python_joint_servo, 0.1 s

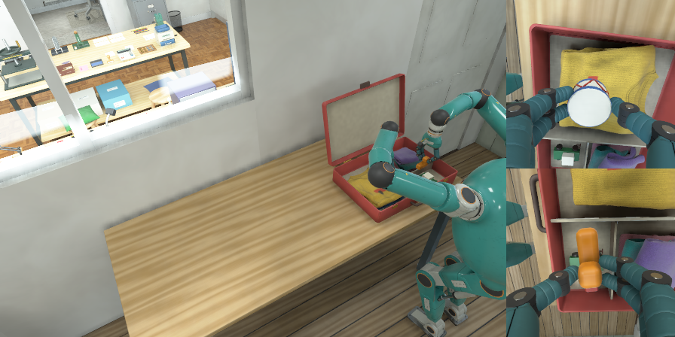R joints 126 45 -70 114 -72 93 -81, 378 -4 189, 1 1 -100, 100 -2 1, 21, tips 0 -20 145, 12 17 147, -12 19 146. L joints 143 85 -102 118 -65 85 58, 431 237 201, 0 1 -100, 100 0 0, 40, tips 0 29 145, 12 -27 146, -12 -29 147. Torso joints 396. Base. Camera -333 1260 1334, 67 -33 -67, -51 -86 -9
right.servo_j([2.193, 0.792, -1.213, 1.982, -1.259, 1.626, -1.420])
right.gripper.move(0.021)
right.move_thumb(0.000, -0.020, 0.145)
right.move_index(0.012, 0.017, 0.147)
right.move_middle(-0.012, 0.019, 0.146)
left.servo_j([2.503, 1.486, -1.780, 2.056, -1.135, 1.491, 1.007])
left.gripper.move(0.040)
left.move_thumb(0.000, 0.029, 0.145)
left.move_index(0.012, -0.027, 0.146)
left.move_middle(-0.012, -0.029, 0.147)
torso.move(0.396)
base.move(0.000, 0.000, 0.000)

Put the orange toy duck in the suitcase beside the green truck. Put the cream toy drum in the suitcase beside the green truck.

right.servo_j([2.193, 0.790, -1.214, 1.979, -1.259, 1.627, -1.421])
right.gripper.move(0.007)
right.move_thumb(0.000, -0.008, 0.141)
right.move_index(0.012, 0.007, 0.143)
right.move_middle(-0.012, 0.010, 0.143)
left.servo_j([2.502, 1.487, -1.780, 2.054, -1.135, 1.491, 1.005])
left.gripper.move(0.025)
left.move_thumb(0.000, 0.015, 0.142)
left.move_index(0.012, -0.016, 0.144)
left.move_middle(-0.012, -0.018, 0.144)
base.move(0.000, -0.006, 0.002)
